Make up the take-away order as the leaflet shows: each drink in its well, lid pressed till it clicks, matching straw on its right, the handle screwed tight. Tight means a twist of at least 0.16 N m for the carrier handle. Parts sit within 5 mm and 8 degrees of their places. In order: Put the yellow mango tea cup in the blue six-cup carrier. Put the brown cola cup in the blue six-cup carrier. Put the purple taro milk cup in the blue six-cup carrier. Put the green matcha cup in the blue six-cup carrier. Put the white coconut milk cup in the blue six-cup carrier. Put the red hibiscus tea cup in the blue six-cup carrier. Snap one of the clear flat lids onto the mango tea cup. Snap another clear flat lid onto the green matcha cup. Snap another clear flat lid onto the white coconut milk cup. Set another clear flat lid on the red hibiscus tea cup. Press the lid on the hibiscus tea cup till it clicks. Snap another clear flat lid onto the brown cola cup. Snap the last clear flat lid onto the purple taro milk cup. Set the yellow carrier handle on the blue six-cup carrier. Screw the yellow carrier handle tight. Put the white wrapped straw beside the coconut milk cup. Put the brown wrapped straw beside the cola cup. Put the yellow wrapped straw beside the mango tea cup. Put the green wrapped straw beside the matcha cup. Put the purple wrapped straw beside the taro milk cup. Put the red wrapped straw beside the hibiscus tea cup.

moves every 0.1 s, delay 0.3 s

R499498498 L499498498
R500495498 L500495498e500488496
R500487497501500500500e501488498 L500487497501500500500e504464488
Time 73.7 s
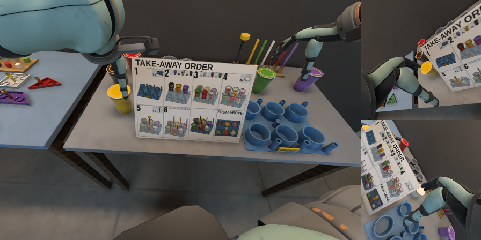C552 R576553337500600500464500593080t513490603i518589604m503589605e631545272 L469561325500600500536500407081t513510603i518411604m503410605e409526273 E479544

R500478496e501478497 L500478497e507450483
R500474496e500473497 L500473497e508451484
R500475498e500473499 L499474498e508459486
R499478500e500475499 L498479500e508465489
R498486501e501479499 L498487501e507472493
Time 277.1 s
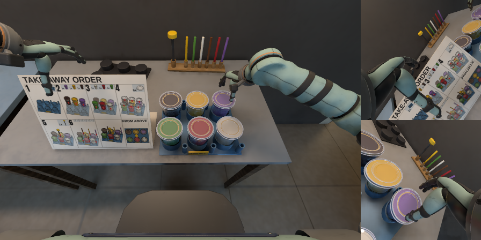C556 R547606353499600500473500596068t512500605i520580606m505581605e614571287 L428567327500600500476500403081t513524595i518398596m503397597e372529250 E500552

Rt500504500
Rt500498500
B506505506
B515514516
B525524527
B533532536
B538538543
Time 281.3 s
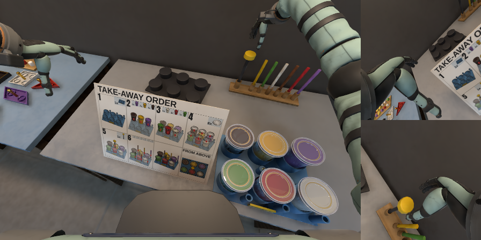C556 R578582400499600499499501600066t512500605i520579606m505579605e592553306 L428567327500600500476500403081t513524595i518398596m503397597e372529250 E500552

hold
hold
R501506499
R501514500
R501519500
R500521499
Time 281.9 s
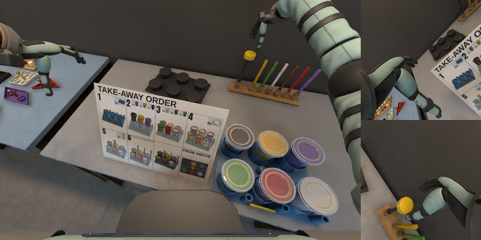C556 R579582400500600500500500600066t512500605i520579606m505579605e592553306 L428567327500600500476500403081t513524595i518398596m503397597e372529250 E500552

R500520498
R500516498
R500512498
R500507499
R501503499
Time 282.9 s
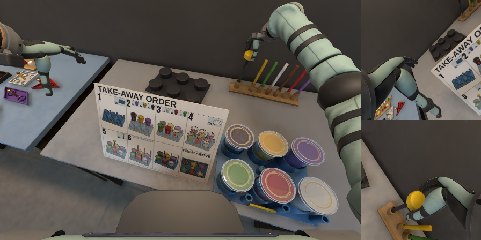C556 R579597401500600500500500600066t512500605i520579606m505579605e592560305 L428567327500600500476500403081t513524595i518398596m503397597e372529250 E500552

Rt500504500i500496500m500495500
hold
Ri500496500m500495500
Rt500504500i500496500m500495500
Rt500504500i500496500m500495500
Ri500496500m500495500
Rt500504500i500496500m500495500
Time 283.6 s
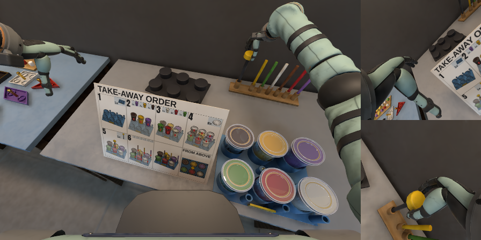C556 R579597401500600500500500600057t513504605i520574606m505573605e592560305 L428567327500600500476500403081t513524595i518398596m503397597e372529250 E500552

Rt500504500i500496500m500495500
Rt500504500i500496500m500495500
Rt500504500i500496500m500495500
Rt500499500i500495500m500499500
Ri500495500
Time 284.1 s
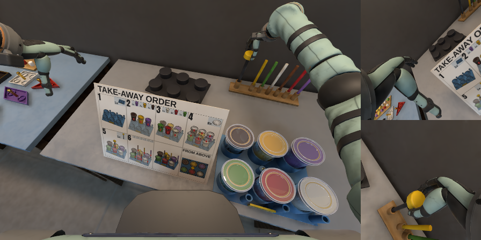C556 R579597401500600500500500600046t513509605i520569606m505566605e592560305 L428567327500600500476500403081t513524595i518398596m503397597e372529250 E500552

Ri500494500
Rt500502500i500499500m500498500
Rt501507499i500499499m500497499
Rt501512499i499497499m500495499
Rt501512499i499495499m500495498
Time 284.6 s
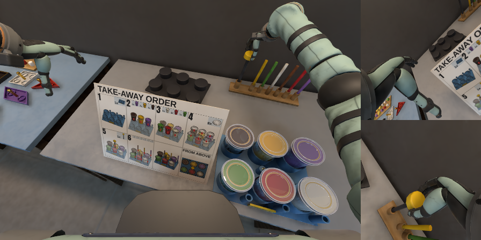C556 R579597401500600500500500600044t513507605i520563606m505565606e592560305 L428567327500600500476500403081t513524595i518398596m503397597e372529250 E500552

Rt500512499i499493499m500493498
hold
R500498498
Rm500494499
hold
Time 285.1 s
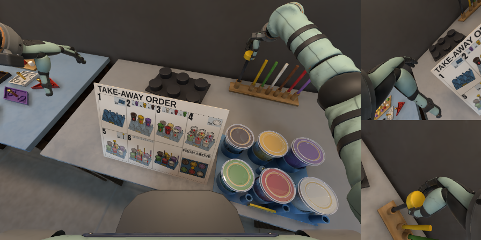C556 R579597401500600500500500600041t513510604i520563605m505563605e592560305 L428567327500600500476500403081t513524595i518398596m503397597e372529250 E500552

hold
R500486498
R500473498
R498463497500498500500
R492458494500496500500
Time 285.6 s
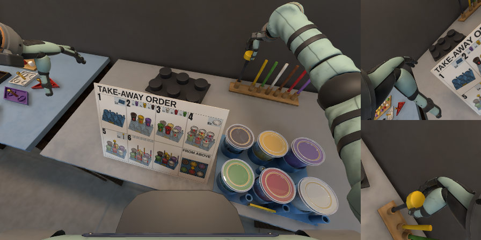C556 R579596401500600500500500600041t513510604i520563605m505563605e592560305 L428567327500600500476500403081t513524595i518398596m503397597e372529250 E500552

R481462488500492500500
R470469483500489500500
R463474480500487500500
R461477479500487500500
R460479479499487501500e498493501
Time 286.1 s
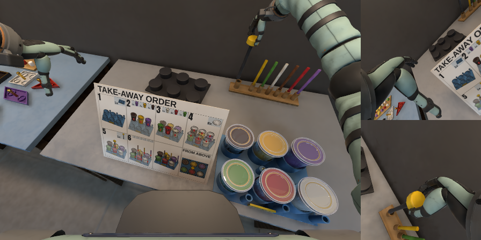C556 R571576397500600500489500599041t513510604i520563605m505563605e593552305 L428567327500600500476500403081t513524595i518398596m503397597e372529250 E500552

R459479479499487501500
R460479478499487501500
R461480479500487501500
R465482481500488500500
R470484484499490500500
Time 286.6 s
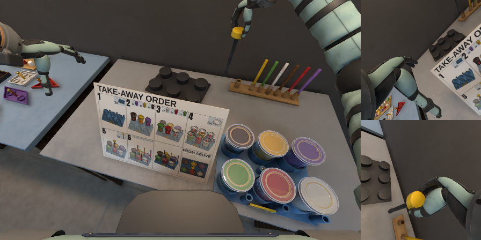C556 R549564386500600500465500594040t512510604i520563605m505563605e593549305 L428567327500600500476500403081t513524595i518398596m503397597e372529250 E500552

R478489487499493501500
R486492491500495501500
R494495495
hold
hold
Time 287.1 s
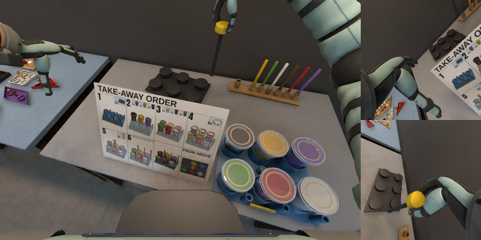C556 R534558378500600500450500587041t512510604i520563605m505563605e589546307 L428567327500600500476500403081t513524595i518398596m503397597e372529250 E500552

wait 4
R501499499
hold
hold
hold
B499501497
B496505490
B492509479
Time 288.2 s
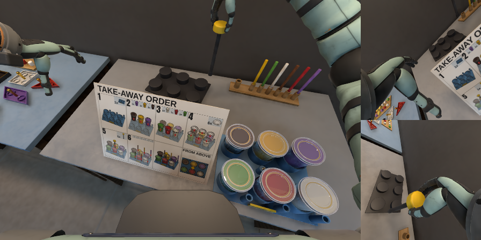C556 R534558378500600500450500586041t512510604i520563605m505563605e588546307 L428567327500600500476500403081t513524595i518398596m503397597e372529250 E500552

B487514467
B483519456
B480523447
B477527439
B475530433
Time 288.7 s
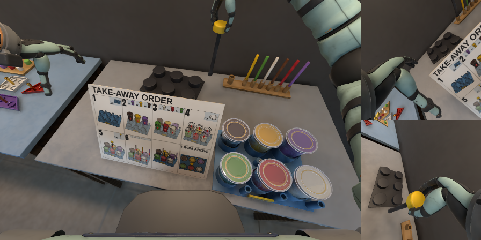C557 R534558378500600500450500586040t512510604i520563605m505563605e587546309 L428567326500600500476500403081t513524595i518398596m503397597e372529247 E500552

B474532428
B472534424
B472535422
B472534423
B472533426
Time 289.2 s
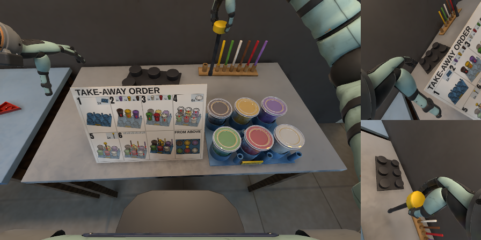C556 R534558378500600500450500586040t512510604i520563605m505563605e588546307 L428567327500600500476500403081t513524595i518398596m503397597e371529250 E500552

B474531429
B476529435
B478526442
B482522450
B485517460
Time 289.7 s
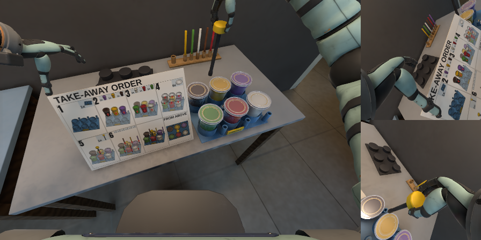C556 R534557379500600500450500586041t512510604i520563605m505563605e588546312 L428567327500600500476500403081t513524595i518398596m503397597e373529249 E500552

B489512471
B493507482
hold
hold
hold
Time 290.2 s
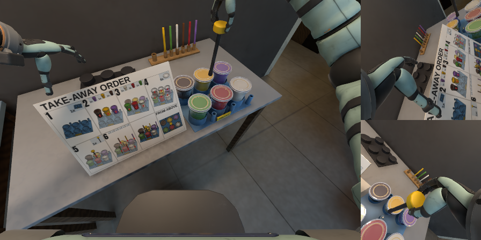C556 R534558379500600500450500586041t512510604i520563605m505563605e589546309 L429567327501600500476500403081t513524595i518398596m503397597e373529251 E500552

hold
hold
hold
hold
hold
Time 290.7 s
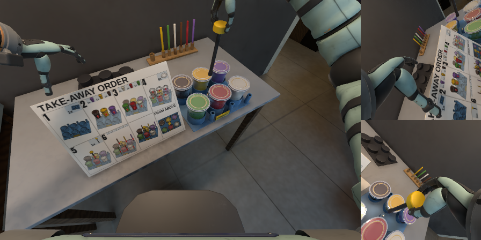C556 R534558378500600500450500586041t512510604i520563605m505563605e588546307 L428567327500600500476500403081t513524595i518398596m503397597e372529250 E500552

R502500499
R503507499
R504514498500501500500
R505517498
R506517498
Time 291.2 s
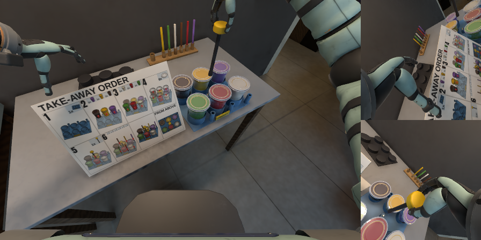C556 R534559378500600500450500586041t512510604i520563605m505563605e589547307 L428567327500600500476500403081t513524595i518398596m503397597e372529250 E500552

R505514498
R504510498500501500500
R502504499
hold
hold
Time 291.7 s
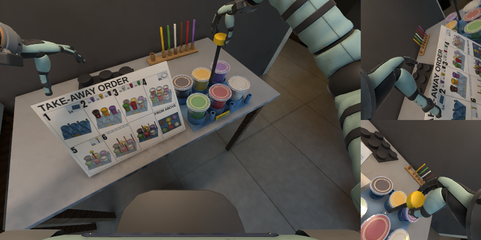C556 R536568378500600500451500587041t512510604i520563605m505563605e591552306 L428567327500600500476500403081t513524595i518398596m503397597e372529250 E500552

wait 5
Rt502512499i500495499
hold
hold
R501508499
R501518499
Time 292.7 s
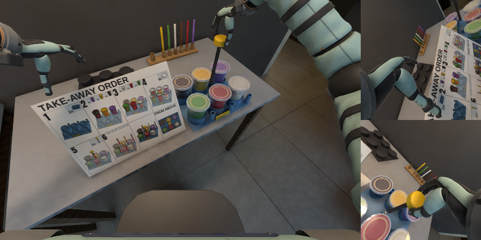C556 R536568378500600500451500587040t513510604i520563605m505563605e592552306 L428567327500600500476500403081t513524595i518398596m503397597e372529250 E500552

R500524500
R500527500
R501524499
R501519499
R500514499
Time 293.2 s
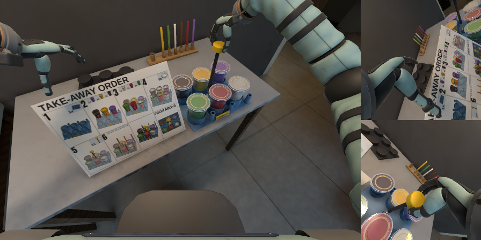C556 R536576378500600500451500587041t514510605i520563605m505563605e592557305 L428567327500600500476500403081t513524595i518398596m503397597e372529250 E500552

R500509498t500512499
R501506498
R501505499
hold
R501503499
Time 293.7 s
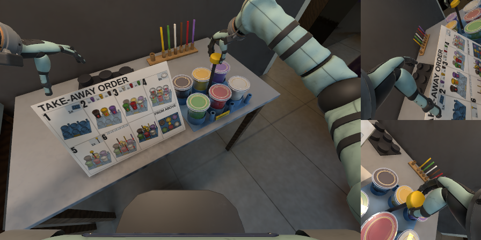C556 R536587378500600500451500587040t514510605i520563605m505563605e593563304 L428567327500600500476500403081t513524595i518398596m503397597e372529250 E500552

hold
hold
R502500499
R502496499
R502495500
